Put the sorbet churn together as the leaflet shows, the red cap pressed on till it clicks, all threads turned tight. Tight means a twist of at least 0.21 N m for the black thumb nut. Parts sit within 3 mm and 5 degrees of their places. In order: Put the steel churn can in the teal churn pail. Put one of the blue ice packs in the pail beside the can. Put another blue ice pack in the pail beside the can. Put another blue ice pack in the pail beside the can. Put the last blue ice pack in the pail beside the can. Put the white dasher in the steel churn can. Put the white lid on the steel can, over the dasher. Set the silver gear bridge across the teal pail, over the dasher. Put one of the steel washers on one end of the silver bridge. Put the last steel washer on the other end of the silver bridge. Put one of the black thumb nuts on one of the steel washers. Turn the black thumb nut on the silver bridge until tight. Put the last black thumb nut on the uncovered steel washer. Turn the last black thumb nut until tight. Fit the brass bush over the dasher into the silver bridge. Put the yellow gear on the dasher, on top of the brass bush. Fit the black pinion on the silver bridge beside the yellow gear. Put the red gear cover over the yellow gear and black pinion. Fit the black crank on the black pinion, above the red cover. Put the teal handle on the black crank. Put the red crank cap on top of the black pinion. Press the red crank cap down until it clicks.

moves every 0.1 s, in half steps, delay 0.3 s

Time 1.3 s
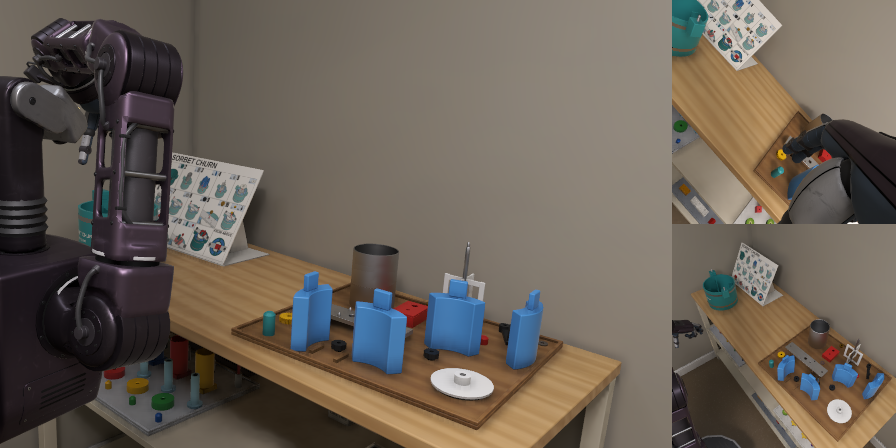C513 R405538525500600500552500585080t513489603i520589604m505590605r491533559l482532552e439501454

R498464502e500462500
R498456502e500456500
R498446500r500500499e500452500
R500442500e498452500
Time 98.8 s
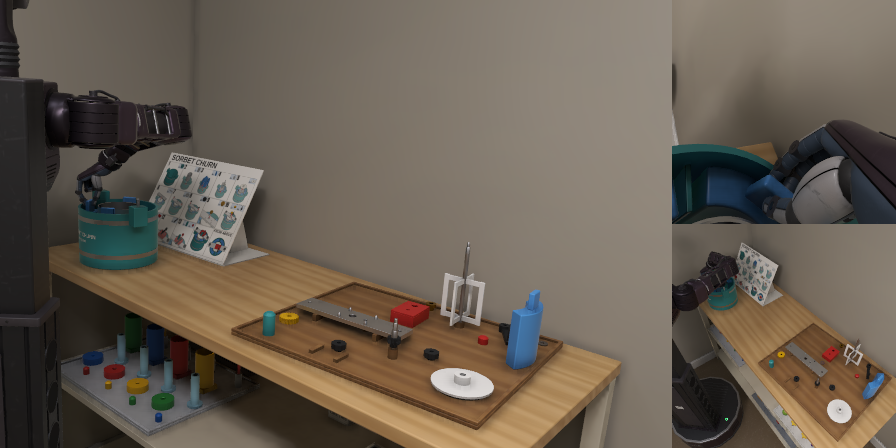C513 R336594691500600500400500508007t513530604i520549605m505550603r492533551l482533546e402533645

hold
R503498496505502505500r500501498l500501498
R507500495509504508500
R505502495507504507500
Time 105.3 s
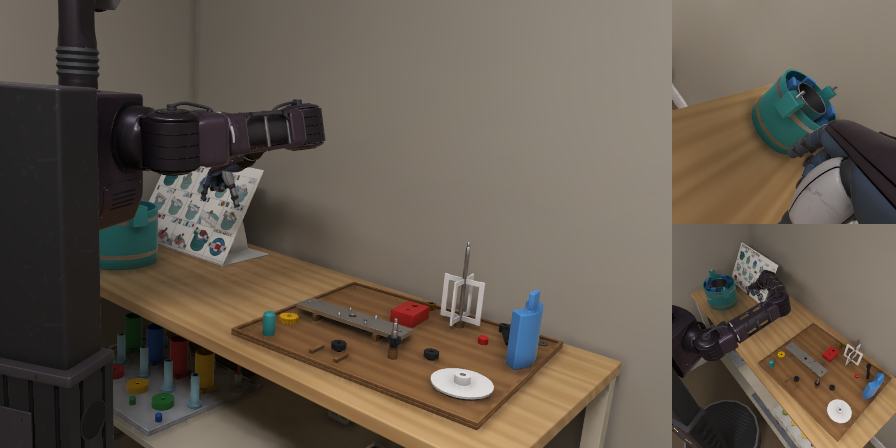C513 R439577640498600504411496545060t512490603i512589604m505536562r492534555l482533550e493524567

B479443455
B479444456
B480447458
B482452461
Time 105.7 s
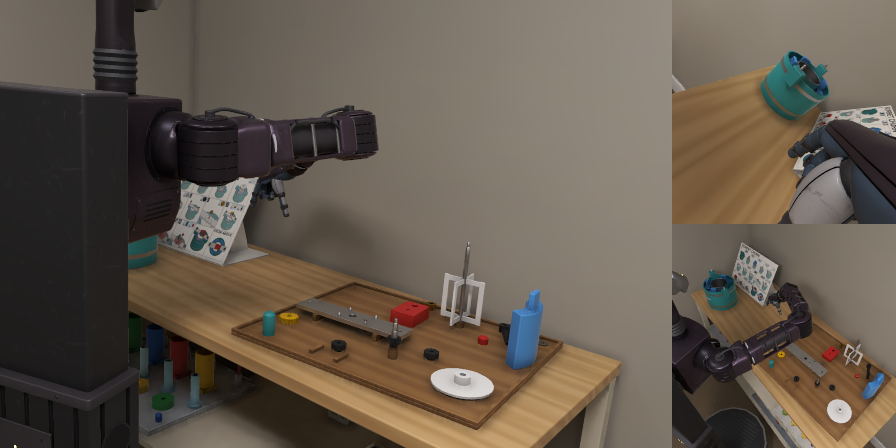C513 R475577619498600505417495555060t512490603i512589604m505536562r492534555l482533550e519524539

B485460468
B489469475
B493480484
B497491492
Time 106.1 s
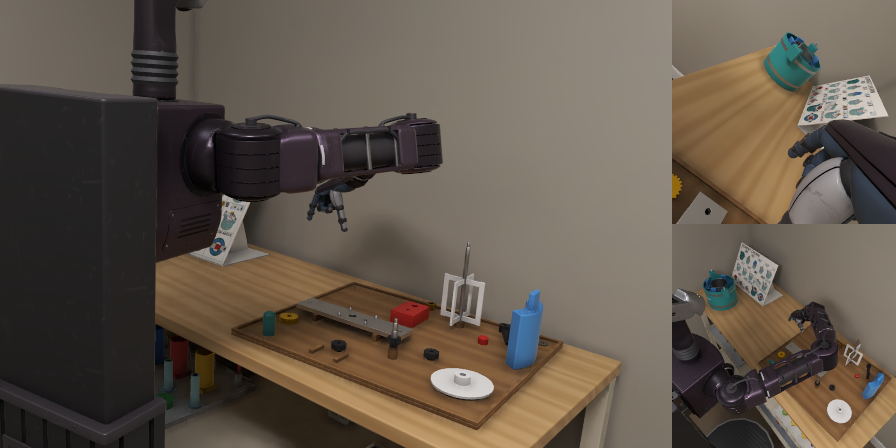C513 R507576593498600506424495565060t512490603i512589604m505536562r492534555l482533550e539524511

hold
hold
hold
hold
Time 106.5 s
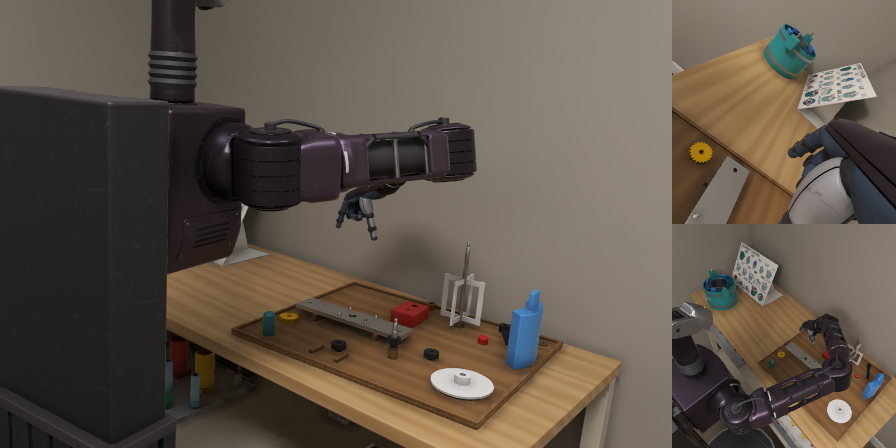C513 R516577584499600506427495568060t512490603i512589604m505536562r492534555l482533550e544524504

hold
hold
hold
R522502492500512500500t500504501i500493502
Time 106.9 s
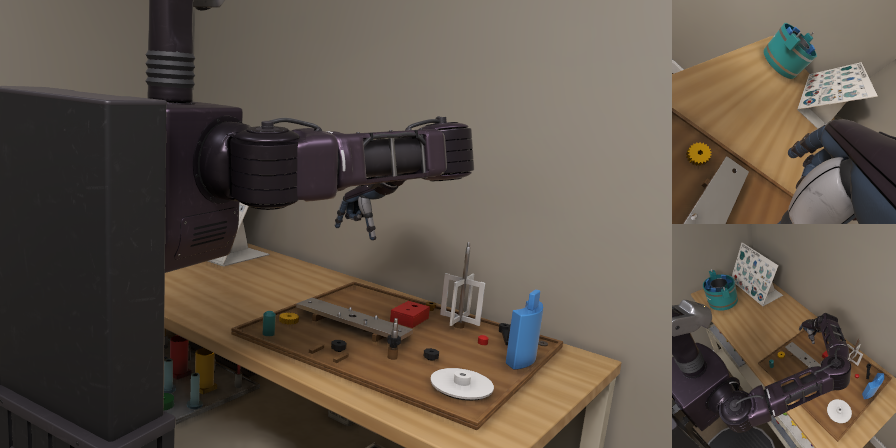C513 R516577585499600506427495568060t512490603i512589604m505536562r492534555l482533550e544524504

R553506480500526502500t500511501i500483502
R590508466498542502500t500512501
R612512458498552502500t500513500i500488500e531486435
R627514453496560501500t500511500i500498500
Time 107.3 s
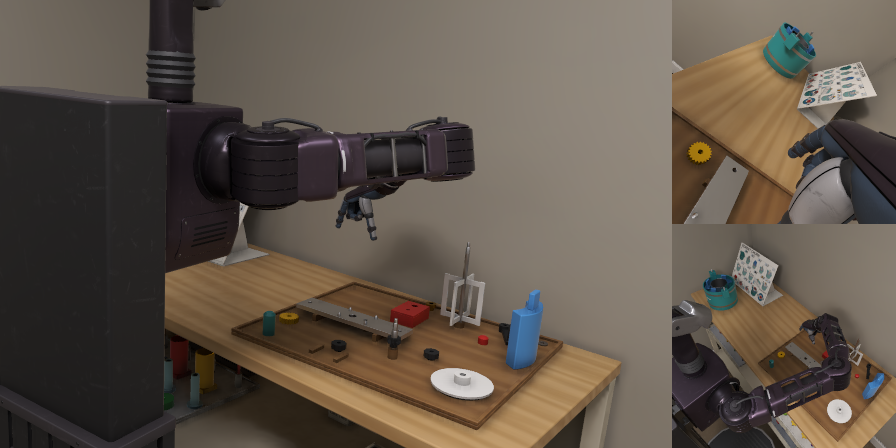C513 R519577584499600505430495571057t513491604i513586605m505536562r492534555l482533550e546524501

R631514452498562502500t500505500i500496500
R633514452498564502500t500503500i500498500
R633516452496564499500t500507500i500491500m500500499l500500499e515494454
R633514452496564499500t500502500i500498500m500501500e510490467
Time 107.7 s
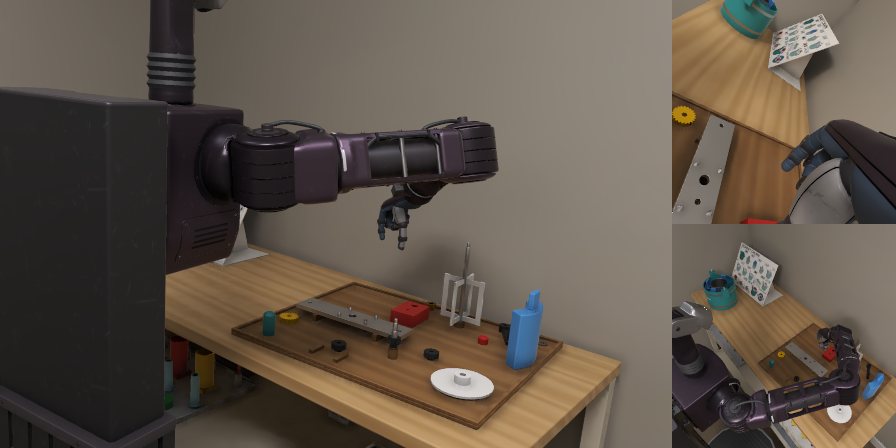C513 R541580576499600504460496591035t513507604i512572606m505536562r492534555l482533550e552522488

R633514454496564499500t501511499i501490499m500500498r499500499e505490474
R633514454498564500500t500498500i500503500m500500501r500500501l500500501
R633514454498564500500l500500501
R631514452496562497500m500500501r500500501
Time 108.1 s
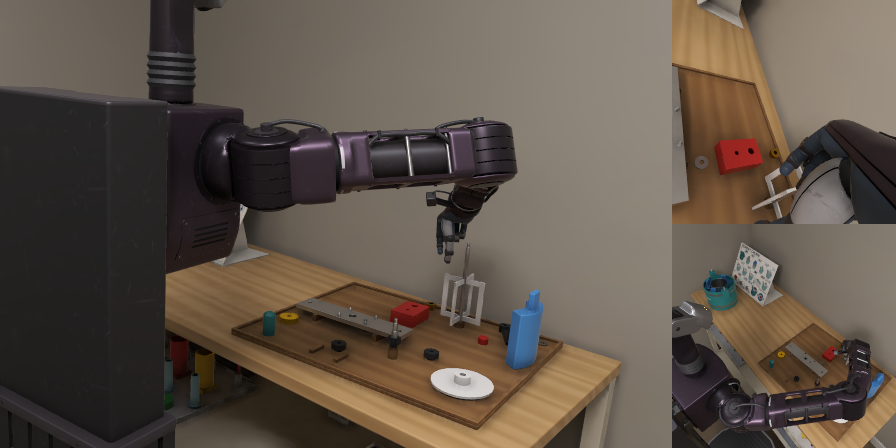C513 R568583567499600502502498600027t513511605i513566606m505537562r492533555l482533550e554521480

R622514456496558497500
R592520467498544498500
R559524481498530498500
R526516493498514498500
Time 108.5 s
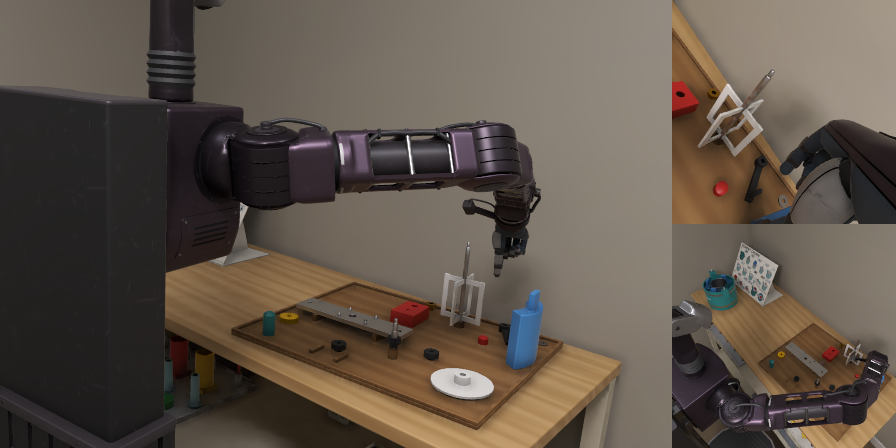C513 R594586558499600501543500590030t513510605i513569606m505536563r492533556l482533550e554523481

R507506497
hold
hold
hold
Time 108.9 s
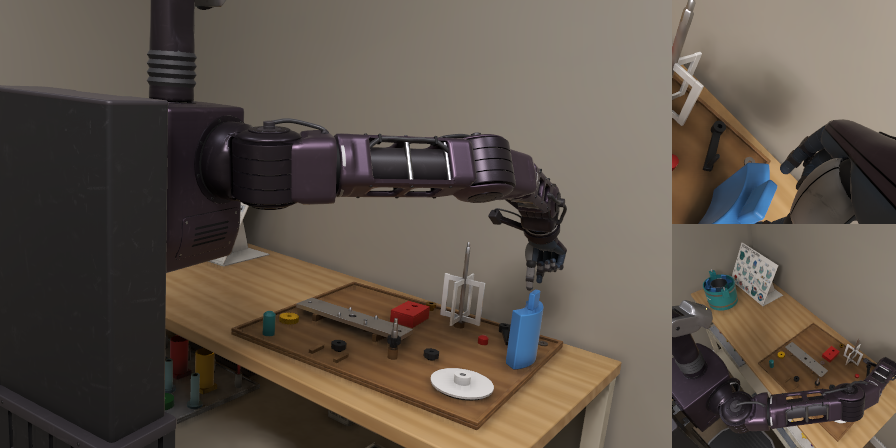C513 R605590554500600500558500581030t513510605i512569606m505536562r492533556l482533550e553527484

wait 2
R496496501
hold
R496496501
hold
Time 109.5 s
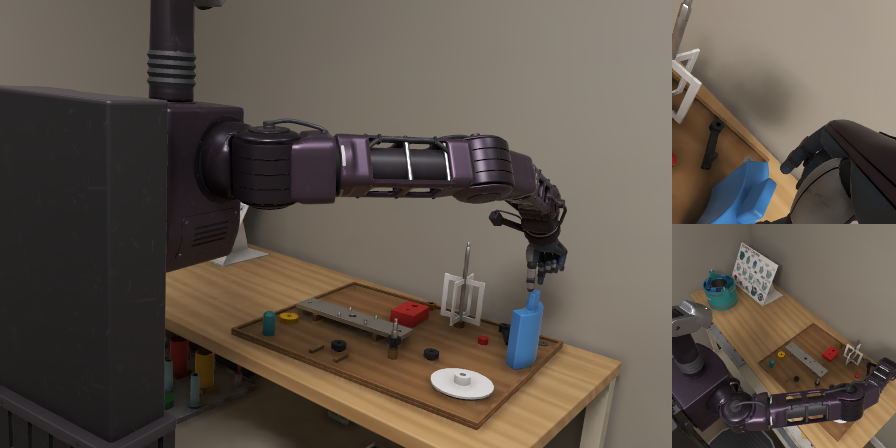C513 R605590554500600500558500581030t513510605i512569606m505536562r492533556l482533550e553527484

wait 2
R498520502500502500500
R502540502
R500554502
R500548500
R496530499
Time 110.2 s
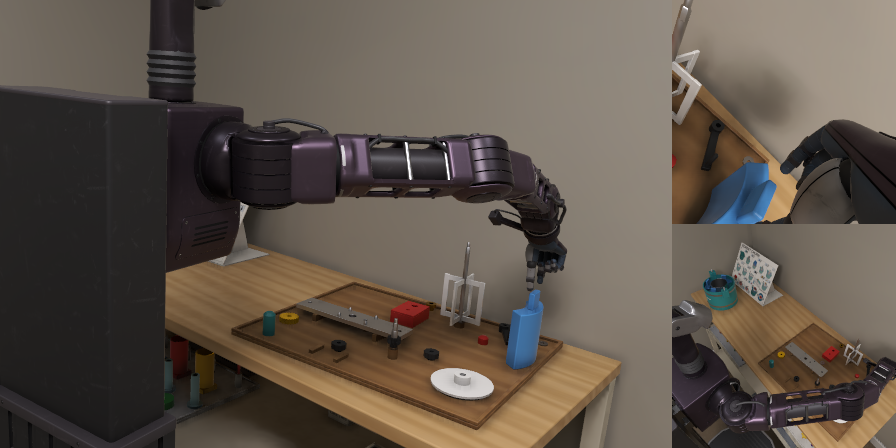C513 R605592554500600500559500581030t513510605i512569606m505536562r492533556l482533550e553530485

R496510499
hold
hold
Rt500502500i500499500
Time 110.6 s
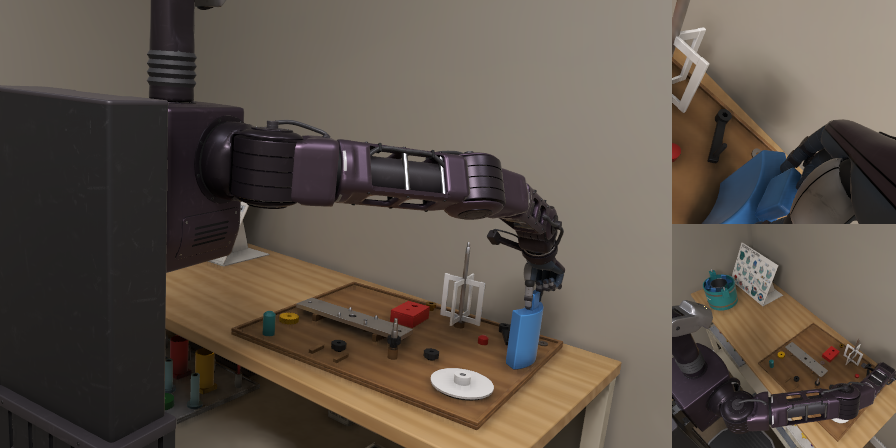C513 R606599555500600500559500581030t513510605i512569606m505536562r492533556l482533550e552534487

Rt500506500i500495500
hold
Ri500495500
Rt500504500i500494500
Rt500501500i500493500
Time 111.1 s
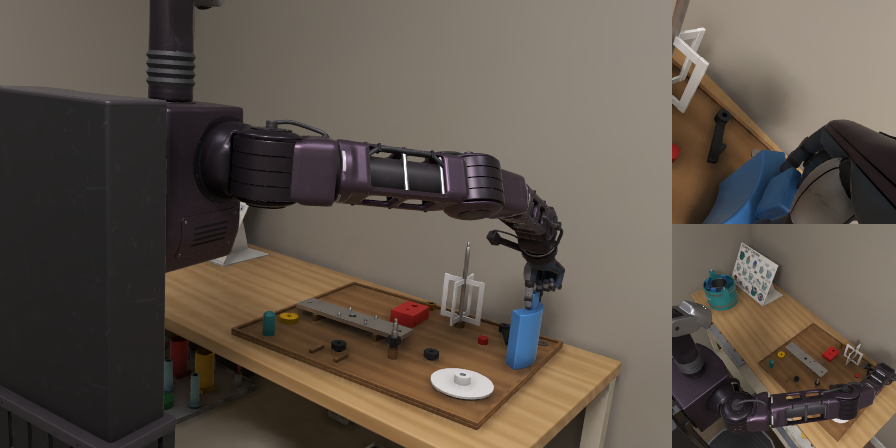C513 R606599555500600500559500581025t513514605i513565606m505536562r492533556l482533550e552534487

Rt500499500i500493500
Rt500502499i500496499
Rt501512498i502488497m500500499r500501498l500500499
Rt502521495i503480493m500500497r500500497l501500498
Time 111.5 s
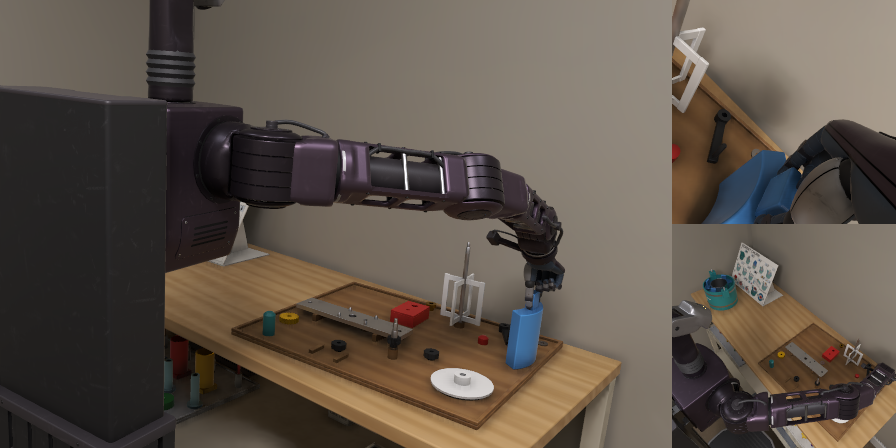C513 R606599555500600500559500581021t513514605i512560606m505536562r492533556l482533550e552534487

Rt502525493i504475491
R496486499m500500497r500500498l501500498
R496460499m500500497r500500498l501500498
R496420499t501521495i501480493r500500498
R496384497t503523494i501477492m500500497r500500498l500500498
R494356497t503524493i501476491r500500498l500500498e504426478
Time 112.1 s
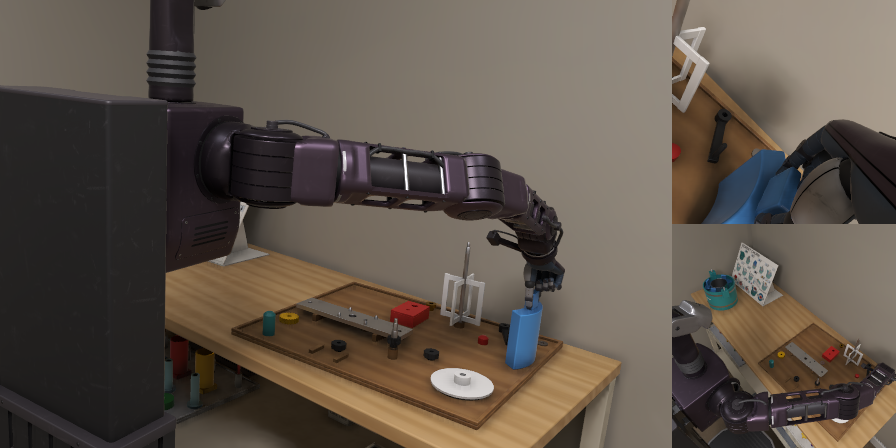C513 R606599555500600499559500581019t513516604i515559605m505536558r492534553l483533548e552533486

R494342499t504524493i503476492m500500498r500500498e496422487
R496338499m500501498r500500498l500500498e491426496
R496340499e487434506
R496360499e483448513
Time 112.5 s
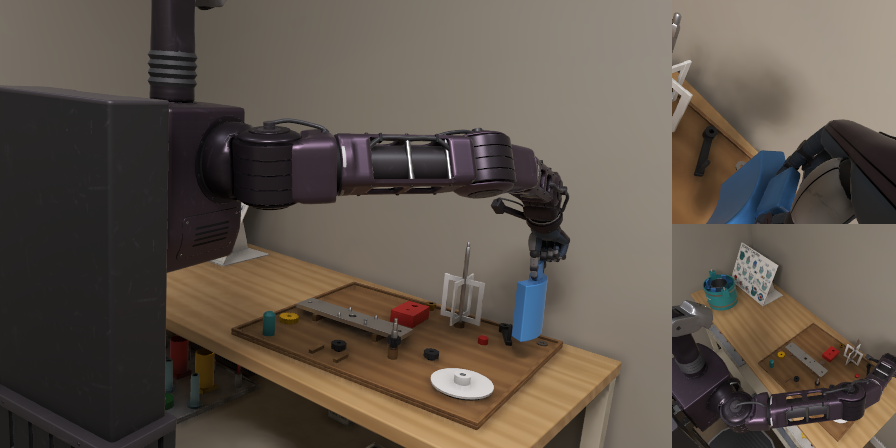C513 R606577555500600500559500581019t513516604i512558605m505537555r492533550l482533546e553519482

R494392499e484460517
R494432499m500500499r500501499l500501499
R496466499
R496490499
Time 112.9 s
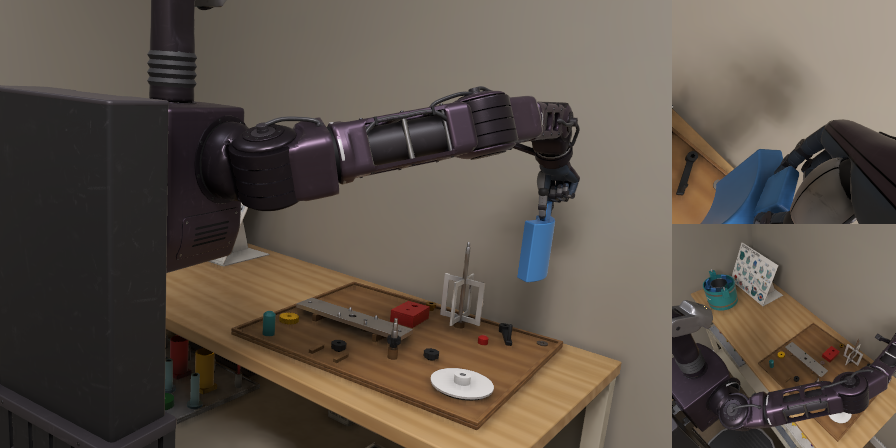C513 R606549555500600500559500581019t514516604i516559606m505538553r492533549l482533544e551508484

hold
Rr499501499l500501499
hold
hold
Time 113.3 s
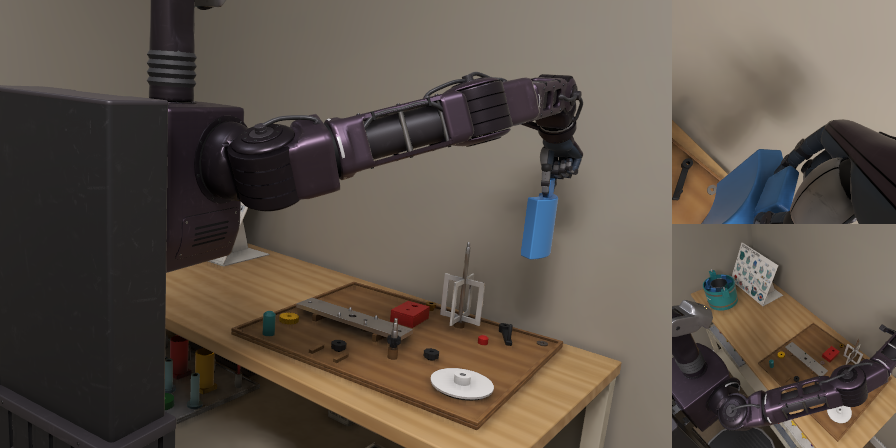C513 R606543555500600500559500581019t514516604i516559606m505538552r492534548l482534543e550507485

hold
R494494497
hold
Rt504524493r500501500
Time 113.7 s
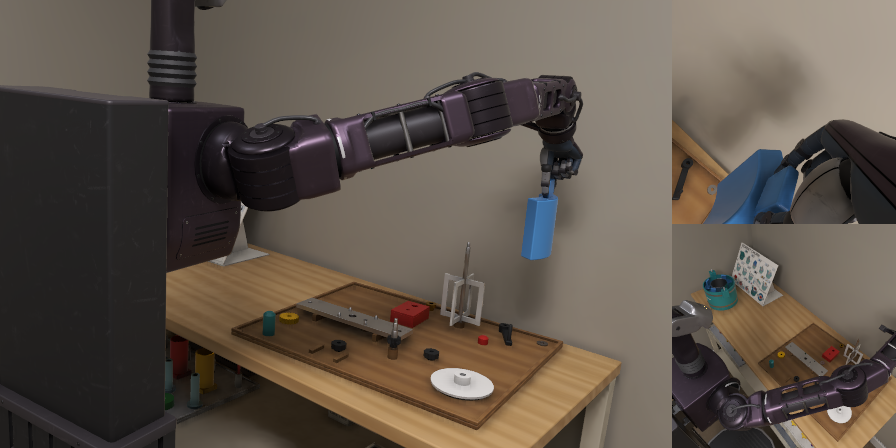C513 R606543555500600500559500581019t514516604i516559606m505538552r491535547l482535543e550507485

hold
hold
B500501501
B503509511
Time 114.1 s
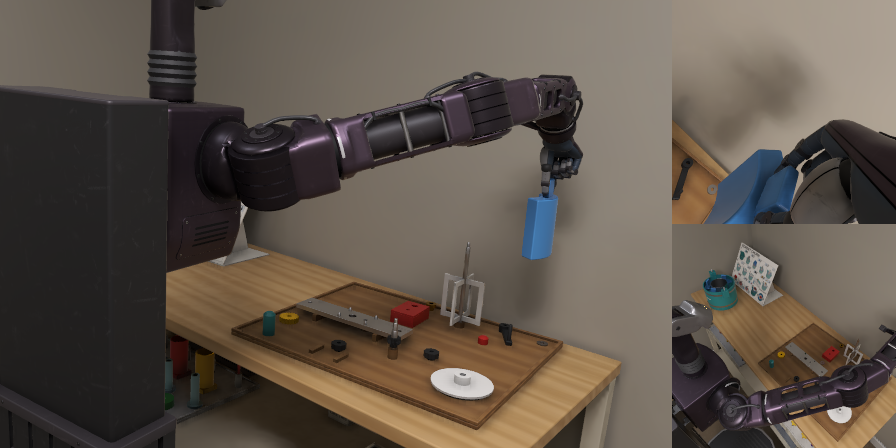C513 R606543555500600500559500581019t514516604i516559606m505538552r491535547l482535543e550507484

R494496499 B507522527
B511535544
B513545557
B515552565
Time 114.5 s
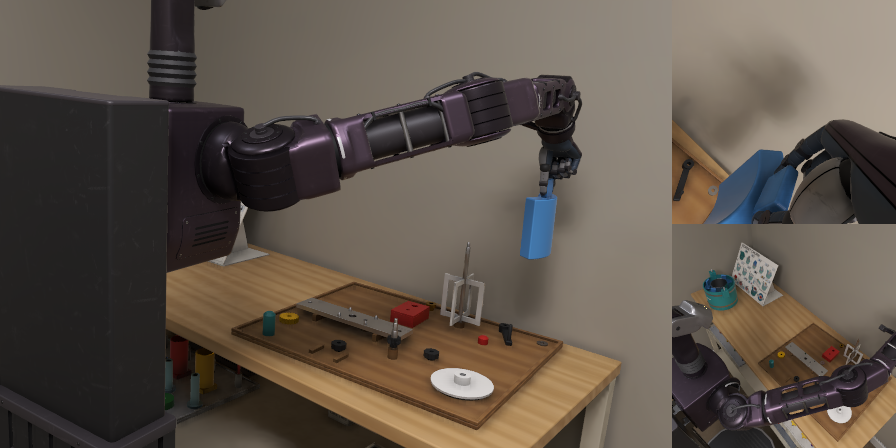C513 R603543558500600500557500582019t515516604i516559606m505538552r491536547l482535543e547507492

B515553567
B514548560
B512540550
B509528535
